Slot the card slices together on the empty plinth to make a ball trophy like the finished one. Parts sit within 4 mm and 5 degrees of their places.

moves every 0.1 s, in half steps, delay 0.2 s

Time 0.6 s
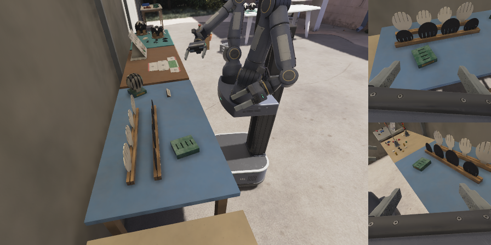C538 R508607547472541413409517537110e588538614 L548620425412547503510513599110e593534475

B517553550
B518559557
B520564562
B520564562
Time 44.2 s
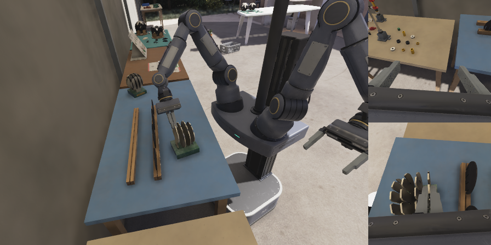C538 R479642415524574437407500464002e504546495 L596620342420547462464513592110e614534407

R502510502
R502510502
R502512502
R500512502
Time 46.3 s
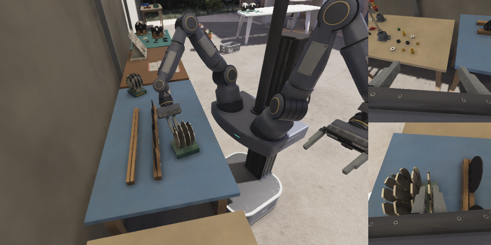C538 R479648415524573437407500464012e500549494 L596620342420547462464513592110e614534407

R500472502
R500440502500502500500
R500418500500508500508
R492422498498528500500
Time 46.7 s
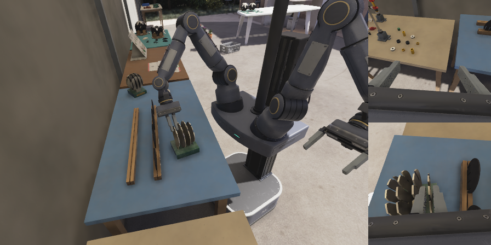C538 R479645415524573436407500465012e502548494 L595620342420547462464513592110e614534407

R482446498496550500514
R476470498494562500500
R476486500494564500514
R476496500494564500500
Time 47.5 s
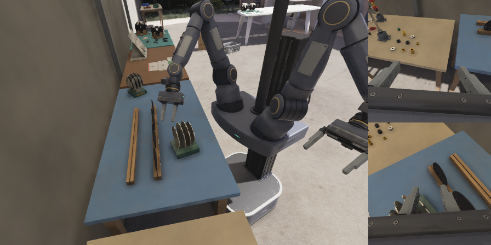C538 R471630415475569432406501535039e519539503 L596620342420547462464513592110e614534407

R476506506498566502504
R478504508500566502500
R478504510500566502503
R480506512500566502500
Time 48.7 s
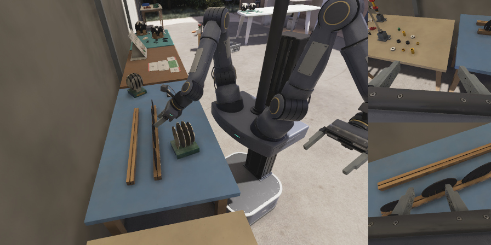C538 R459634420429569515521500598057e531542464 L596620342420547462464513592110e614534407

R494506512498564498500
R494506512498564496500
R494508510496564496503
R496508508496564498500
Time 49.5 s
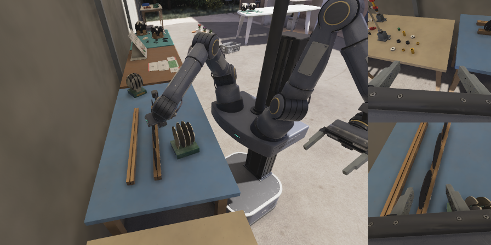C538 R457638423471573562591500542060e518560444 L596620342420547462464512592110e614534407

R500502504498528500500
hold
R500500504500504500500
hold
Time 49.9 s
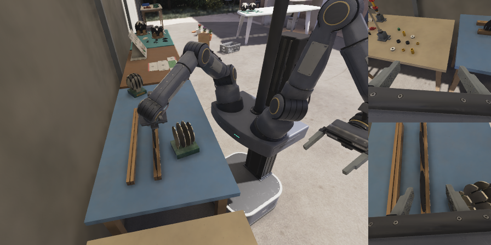C538 R456639423489575566599500516060e509567443 L596620342420547462464512592110e614534407

R500498502
R500498502498500500495
R498504504
R492512508500500500480
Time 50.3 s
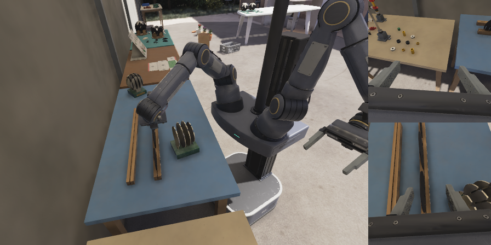C538 R456639424490575566599500515060e508568443 L596620342420547462464513592110e614534407

R480524514
R472536520498500500482
R472544526e470516510
R478546526500500502491e468514516
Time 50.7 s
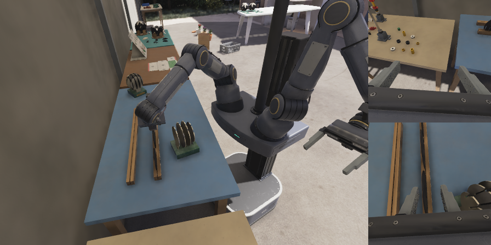C538 R453642425490575566599500515033e507569443 L596620342420547462464512592110e614534407

R486538522
R496522514
R500510508
hold
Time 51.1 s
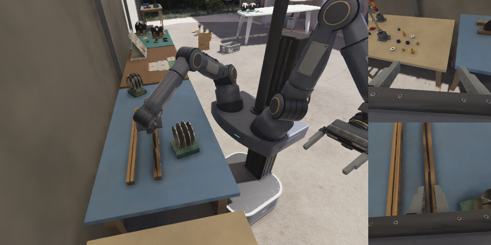C538 R449651430490575566599500515017e501572445 L596620342420547462464513592110e614534407

R500498502498500500500
R502498502498500500483
hold
hold
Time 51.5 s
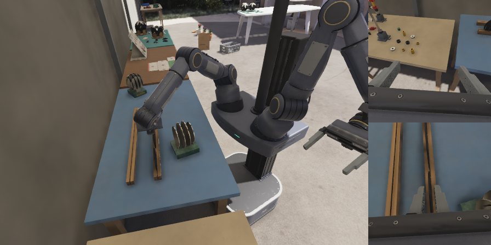C538 R449652430490575565599500515017e501572445 L596620342420547462464512592110e614534407

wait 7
R500500504
hold
hold
hold
R500486502
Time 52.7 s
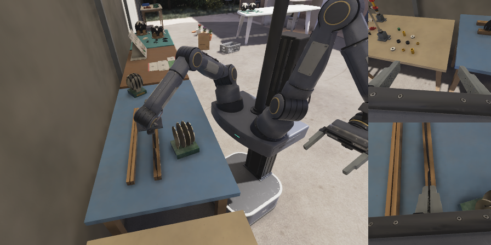C538 R449652430490575565599500515002e501572446 L596620342420547462464513592110e614534407

R500466502500498500500
R502434502500496500500
R506408500502490500500
R518390498504474502500
R532390494508456502500
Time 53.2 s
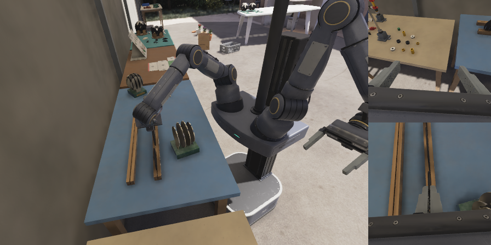C538 R449645430489575565599500517002e502569447 L596620342420547462464512592110e614534407

R540408492510442504500
R542436490510438504500
R542450488508436506500
R544456486506434506500
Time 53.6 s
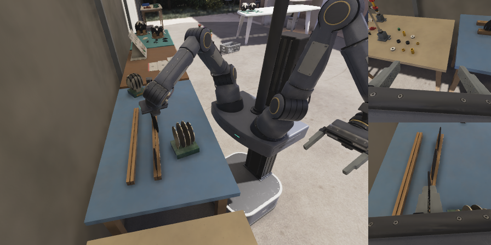C538 R455624429469572562590500544002e513555454 L596620342420547462464513592110e614534407

R546460484504436504500
R548460484502436500500
R550460482500434498500
R550460482498436496500
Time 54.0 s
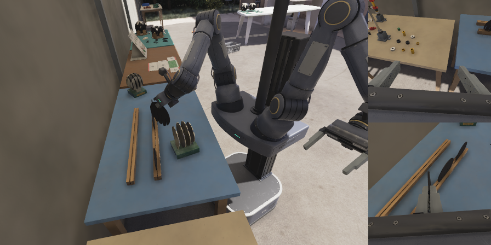C538 R464615425441568544560500580002e524543466 L596620342420547462464512592110e614534407

R550462480498436494500
R552464480498436492500
R556472482500436490500
R554482482500438488500
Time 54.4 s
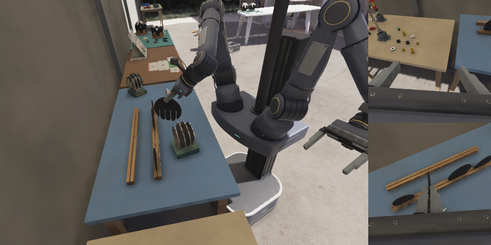C538 R474606421429569512517500599002e529536485 L596620342420547462464512592110e614534407

R546508486502448490500
R536528490502462492500
R520538494502478496500
R506534498500492498500
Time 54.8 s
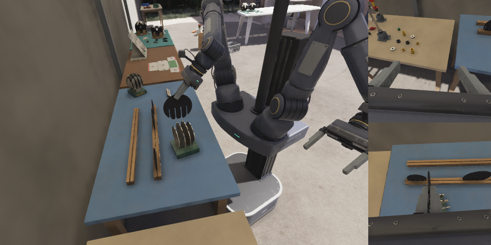C538 R486604417436575480470500595002e531535502 L596620342420547462464513592110e614534407

R500522502
R500508502
hold
hold
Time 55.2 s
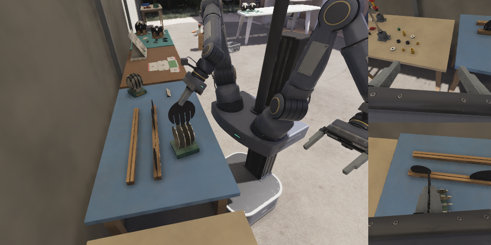C538 R488610416439576477464500593002e531535501 L596620342420547462464513592110e614534407

R500504500
R500512500
R500524502
R502532502
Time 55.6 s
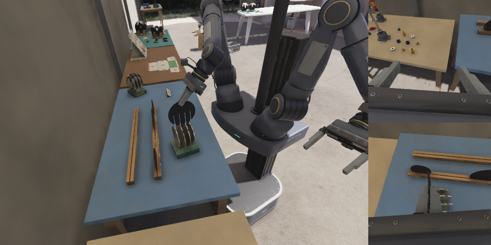C538 R488611416439576477464500593002e531535501 L596620342420547462464513592110e614534407

R502540502
R500546502
R500552502
R500558502e500502464
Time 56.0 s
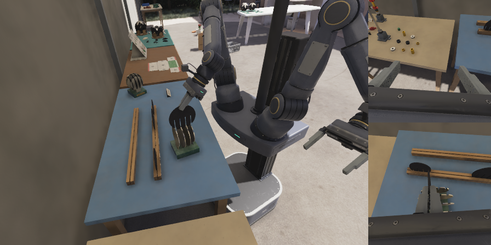C538 R488617416439575477464500593002e530535498 L596620342420547462464513592110e614534407

R500558502
R500558502
R500554502
R500550502
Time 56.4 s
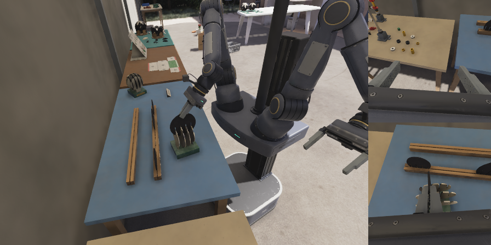C538 R488628416438575477464500593002e529535491 L596620342420547462464513592110e614534407

R502538504
R502526504
hold
R500504502
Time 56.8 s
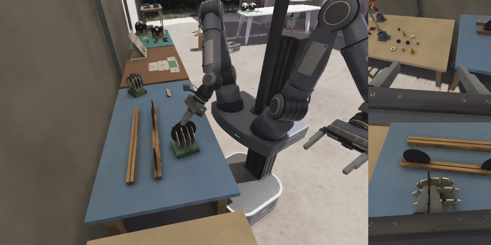C538 R488637416438575477464500593002e528537483 L596620342420547462464513592110e614534407

hold
hold
R500502502500500500511
hold
R500500502
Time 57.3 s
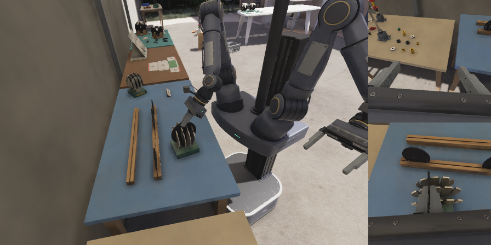C538 R488639416439575477464500593002e528537482 L596620342420547462464513592110e614534407

hold
R500494502
R500488502
R500478502
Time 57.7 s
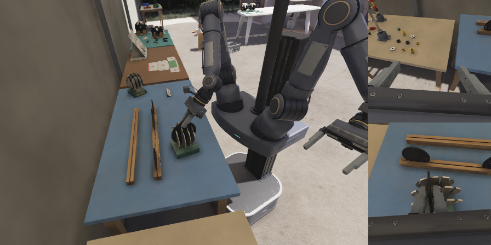C538 R488639416439575477464500593013e528537482 L596620342420547462464513592110e614534407

R500466500
R502466498
R504478490
R504496488
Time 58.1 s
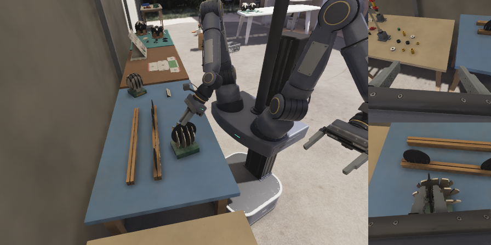C538 R488634416439575477464500593013e529536487 L596620342420547462464513592110e614534407

R504510490
R502520496
R500526500
R500528502
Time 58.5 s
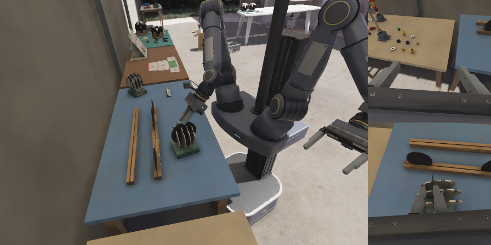C538 R488634413439575477464500593013e529536484 L596620342420547462464513592110e614534407

R500524502
R500518502
hold
hold
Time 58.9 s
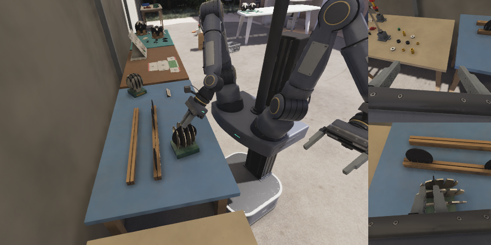C538 R488638413438575477464500593013e528537481 L596620342420547462464513592110e614534407

hold
R500494506
R496480508500504498508
R482466520500518498500
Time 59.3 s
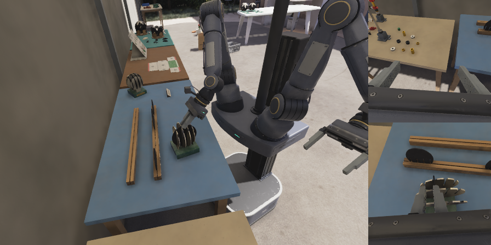C538 R488638413438575477464500593013e528537480 L596620342420547462464513592110e614534407

R470462534500534500520
R460474548500548500500
R452488558500558500528
R448502562500564500500
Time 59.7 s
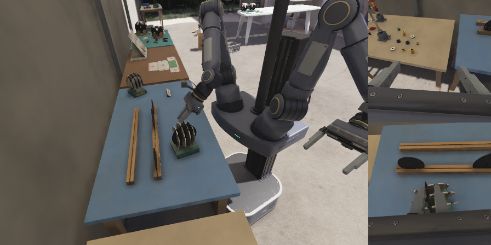C538 R484632418436575487480500598023e528536484 L596620342420547462464513592110e614534407

R448508564500564502507
R452512562500562502500
R454512562500562500505
R454510562500562500500
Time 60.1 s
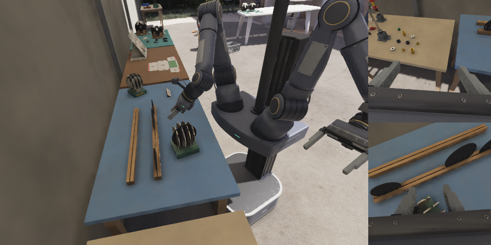C538 R474632431436575516525500597050e527538480 L596620342420547462464513592110e614534407

R456510560500562500503
R456512560500564500500
R456512558500562502500
R458510558502562502500
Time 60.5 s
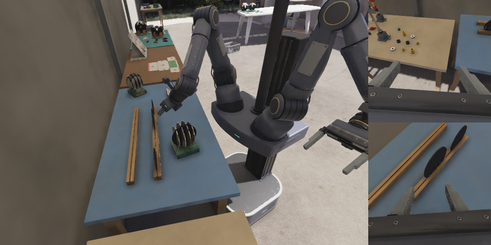C538 R464635443450575543566500575058e521541474 L596620342420547462464513592110e614534407

R460510556502560500500
R464510552500556500500
R468510546500550500500
R476506534500538500500
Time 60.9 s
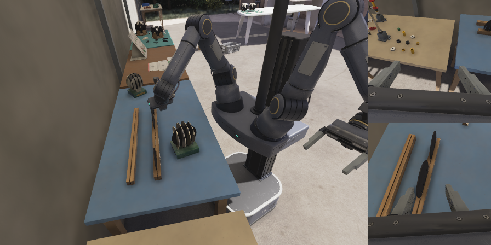C538 R455637455474575561592500540058e513547468 L596620342420547462464513592110e614534407

R486504522500524500500
R494500512500512502500
hold
hold
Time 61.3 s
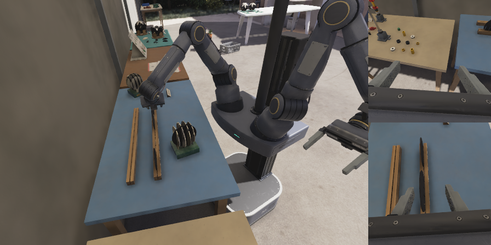C538 R451639461490575566599500516058e506552466 L595620342420547462464513592110e614534407

hold
R498504502500498500497
R492512506500498500482
R480526514
R472538518498500500465e480520488
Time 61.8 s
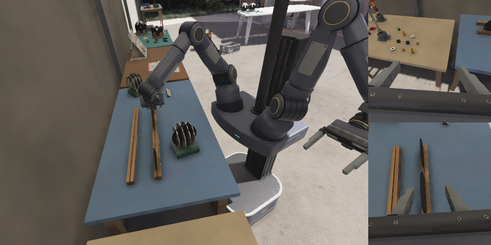C538 R450640461490575566599500516058e505553466 L596620342420547462464513592110e614534407

R474544522
R482544522500500500477
R490534520
R496522514
